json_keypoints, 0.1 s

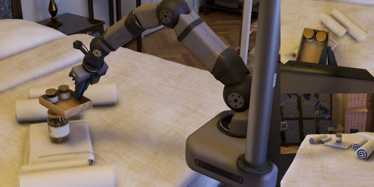R 697 30 283, 56 -9 -83, -15 -99 1, 5. Camera -457 1081 1033, 57 -70 -44, -78 -63 -2
{"arm": {"points": [630.6, 40.9, 382.1, 699.3, 42.6, 283.0, 695.5, 17.8, 283.1]}}

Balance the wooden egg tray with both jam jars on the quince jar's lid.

{"arm": {"points": [642.8, 50.2, 380.3, 712.4, 50.2, 282.0, 709.4, 30.5, 281.9]}}
